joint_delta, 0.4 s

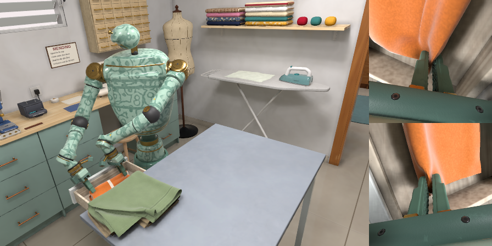R joints 34 19 -27 67 81 -89 -112, 518 -167 768, 9 48 -87, 49 74 46, 8. L joints 64 -18 -111 53 99 -103 84, 362 -56 758, 1 36 -93, -51 -80 -31, 8. Torso joints 366. Base. Camera 1455 448 1598, -89 -12 -43, -11 99 -5

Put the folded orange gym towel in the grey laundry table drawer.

R524489474472477471540497 L493508508502487526480497
